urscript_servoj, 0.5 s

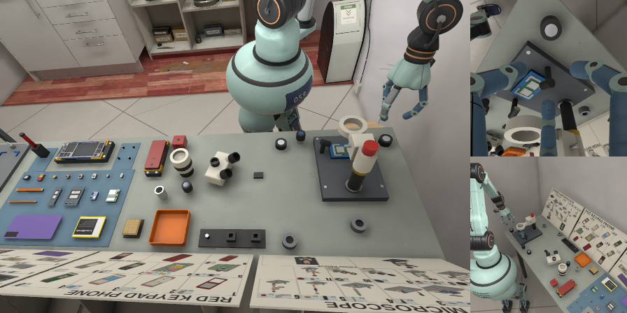R joints -7 20 124 -22 31 61, 398 5 957, 5 -18 -98, 81 -57 14, 54, tips 0 -35 146, 30 17 147, -30 17 147. Torso joints 311. Base. Camera 549 -637 1514, -52 34 -79, 67 73 -13
servoj([-0.1248, 0.3491, 2.1710, -0.3782, 0.5418, 1.0705])
rq_move(159)
set_thumb([0.000, -0.035, 0.146])
set_index([0.030, 0.017, 0.147])
set_middle([-0.030, 0.017, 0.147])
set_torso([0.311])
set_base([0.000, 0.000, 0.0000])

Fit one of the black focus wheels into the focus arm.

servoj([-0.1813, 0.5504, 2.1337, -0.6057, 0.4172, 1.0261])
set_thumb([0.000, -0.035, 0.147])
set_middle([-0.031, 0.017, 0.147])
